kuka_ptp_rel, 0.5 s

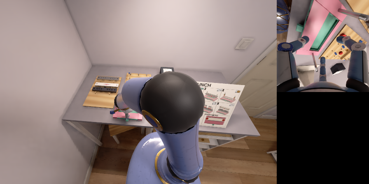R joints -72 16 -24 133 -32 21 79, 364 248 76, 38 0 -92, 92 -1 38, 83, tips 0 -50 147, 43 25 147, -43 24 147. Torso joints 595. Base. Head 5 52. Camera 15 157 702, 62 5 -78, 8 -100 0

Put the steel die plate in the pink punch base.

PTP_REL {A1 33.79, A2 12.44, A3 16.67, A4 -26.55, A5 23.13, A6 14.70, A7 -39.63}
GRIP(84.6)
